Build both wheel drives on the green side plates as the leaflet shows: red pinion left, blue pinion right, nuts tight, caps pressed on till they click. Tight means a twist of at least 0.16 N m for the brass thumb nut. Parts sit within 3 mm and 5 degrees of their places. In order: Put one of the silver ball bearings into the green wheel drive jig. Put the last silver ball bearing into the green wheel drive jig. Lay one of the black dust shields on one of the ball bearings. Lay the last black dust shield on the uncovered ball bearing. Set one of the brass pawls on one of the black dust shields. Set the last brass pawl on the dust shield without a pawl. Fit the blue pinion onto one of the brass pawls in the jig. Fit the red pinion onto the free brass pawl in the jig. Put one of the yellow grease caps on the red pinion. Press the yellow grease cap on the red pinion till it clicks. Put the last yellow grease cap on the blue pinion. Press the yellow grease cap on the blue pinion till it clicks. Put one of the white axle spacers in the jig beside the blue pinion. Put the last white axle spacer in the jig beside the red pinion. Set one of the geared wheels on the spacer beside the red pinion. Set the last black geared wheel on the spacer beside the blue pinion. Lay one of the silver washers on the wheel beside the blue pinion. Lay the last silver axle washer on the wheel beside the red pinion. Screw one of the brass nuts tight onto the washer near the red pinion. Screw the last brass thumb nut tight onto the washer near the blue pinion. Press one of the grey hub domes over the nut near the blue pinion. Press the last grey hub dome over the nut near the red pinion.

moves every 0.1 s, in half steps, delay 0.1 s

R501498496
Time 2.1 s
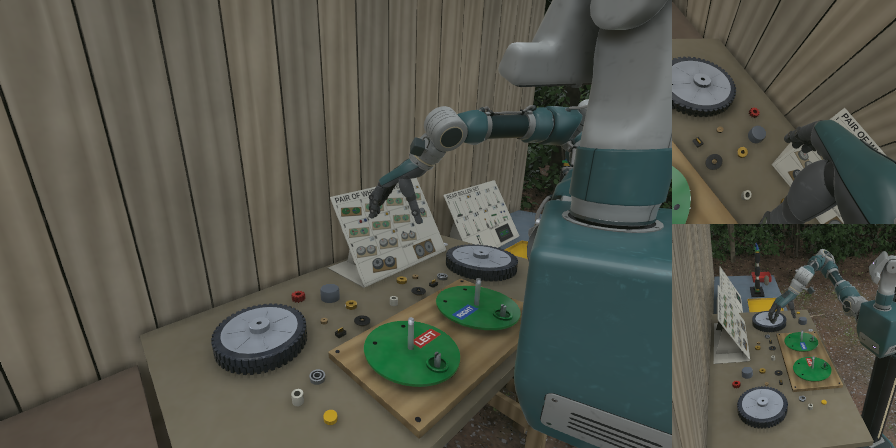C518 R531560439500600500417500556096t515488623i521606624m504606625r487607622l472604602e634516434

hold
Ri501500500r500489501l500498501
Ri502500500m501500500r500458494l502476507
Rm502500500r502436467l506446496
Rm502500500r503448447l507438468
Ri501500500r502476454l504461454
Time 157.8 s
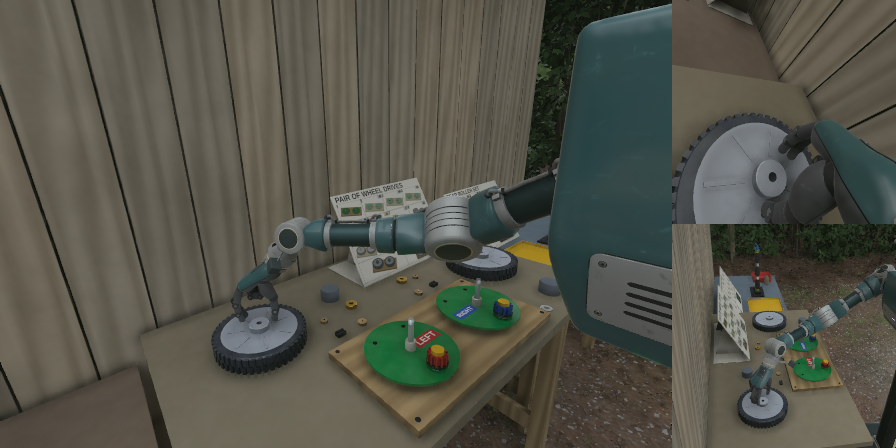C518 R446610419500600500401500512059t515509625i523584626m506583625r490540566l479539559e550554393

R501518496t500504500i500495500m500495500e492494497
R502508498t500504500m500495500e494492499
Rt500504500i500495500m500495500e496494501
Rt500504500i500495500m500495500
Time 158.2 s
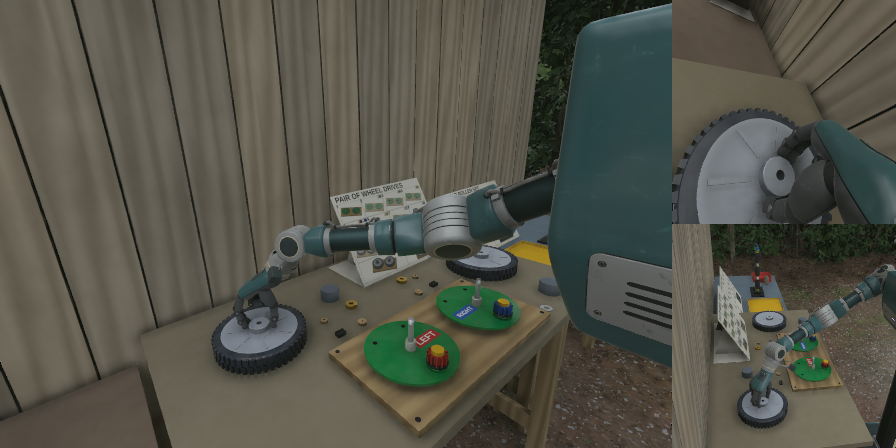C518 R446614419500600500401500512048t515514625i523578626m506577625r490540566l479539559e549553393

Rt500504500i500495500m500495500
Rt500504500i500495500m501500500
Rt500505499i500497499m500498499
Rt501517497i500492499m500492498r500500498l500501498
Rt502528493i499486497m499486496r500500497l500500497
Rt503531491i498484496m499485495l501500497
Rt503532491i498482496m499483495r500500497l501501497
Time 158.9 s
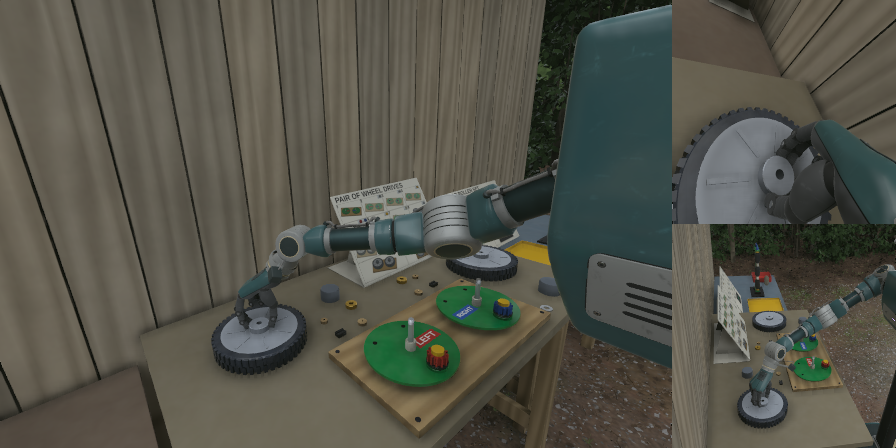C518 R446614419500600500401500512041t515519624i524574626m506574625r490540563l479539557e549553394

Rr500500497l501501498
Rl500500498
R501494496r500500497l500500498
R503478496500498500500
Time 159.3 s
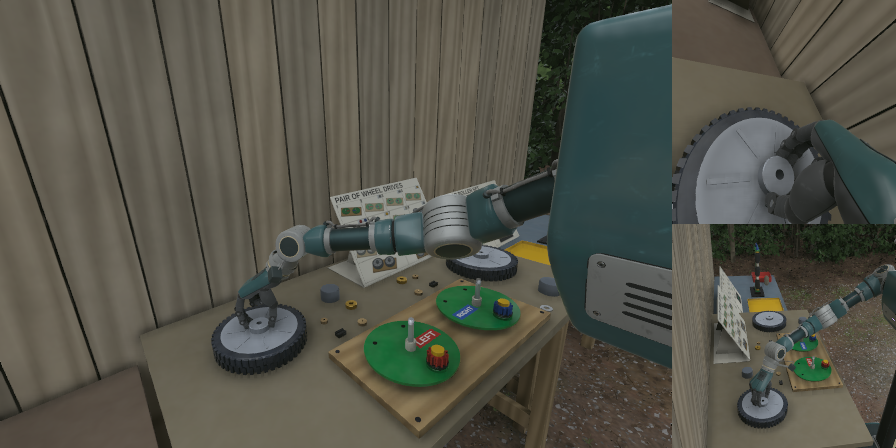C518 R446614419500600500401500512040t515519624i524574625m506573625r490540561l479540555e549553394

R505456497500496500500e513480524
R519424493502494502500m500485495r499501498l500501498e536480547
R542402488502492500500
R569404479500492500500
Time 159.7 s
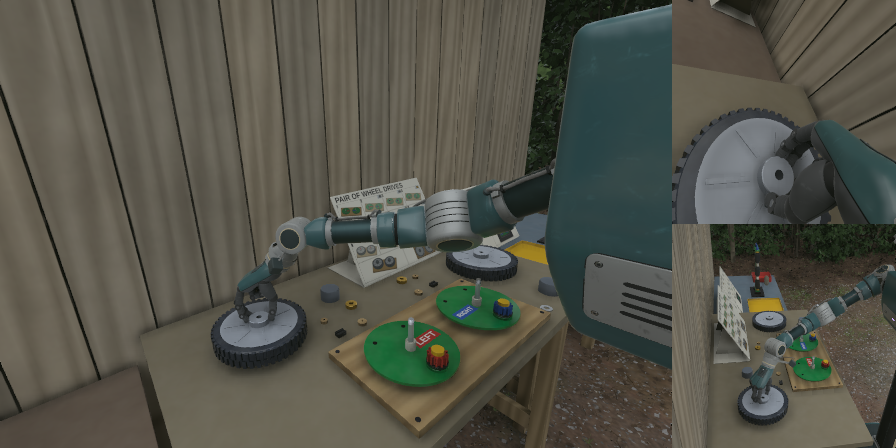C518 R447607418500600501400500509040t515518624i524574626m506573625r490540558l479540553e553552398

R586414475498492500500r500501499l500501499
R599434471498492500500e594516539
R603442472500492500500
R607454470500492500500r500502499
